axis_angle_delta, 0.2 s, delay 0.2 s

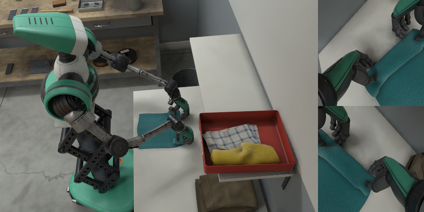R 518 -104 801, -28 4 -96, 95 18 -27, 30, tips 15 24 124, 21 69 125, 4 69 125, -13 69 122, -28 71 110. L 521 63 803, -29 -3 -96, -93 23 27, 30, tips 15 -25 124, 21 -69 125, 4 -69 125, -13 -70 121, -27 -71 109. Base. Camera 387 -1137 2241, 1 67 -74, 100 -8 -6

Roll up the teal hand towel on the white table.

right position: 0.0 -0.1 -0.2; rotation: -0.51 0.86 -0.08 0.6; gripper: 2.9; thumb: 0.0 0.1 0.1; index: 0.0 0.1 0.0; middle: 0.0 0.0 0.0; ring: 0.0 0.0 0.0; little: 0.0 0.0 0.0
left position: 0.0 0.0 -0.2; rotation: 0.29 -0.96 0.02 0.1; thumb: 0.0 0.0 0.0; index: 0.0 0.0 0.0; middle: 0.0 0.0 0.0; ring: 0.0 0.0 0.0; little: 0.0 0.0 0.0
base: 0.0 0.0 0.0
